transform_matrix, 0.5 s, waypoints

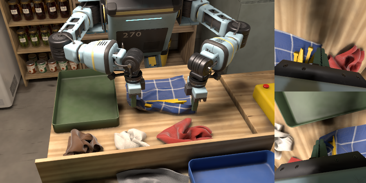R 541 -102 53, 1 -1 -100, -100 0 -1, 2. L 590 142 43, -1 0 -100, 100 0 -1, 2. Base. Camera 1441 -201 832, -78 10 -62, 14 99 -1
right matrix: -0.001 -1.000 0.006 0.541 -1.000 0.001 -0.015 -0.102 0.015 -0.006 -1.000 0.053; gripper: 0.002
left matrix: 0.004 1.000 -0.006 0.590 1.000 -0.004 0.002 0.142 0.002 -0.006 -1.000 0.043; gripper: 0.002
base: 0.000 0.000 0.000

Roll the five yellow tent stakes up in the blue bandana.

right matrix: -0.003 -1.000 0.003 0.545 -1.000 0.003 -0.015 -0.102 0.015 -0.003 -1.000 0.054; gripper: 0.001
left matrix: 0.001 1.000 -0.003 0.590 1.000 -0.001 0.002 0.142 0.002 -0.003 -1.000 0.043; gripper: 0.000
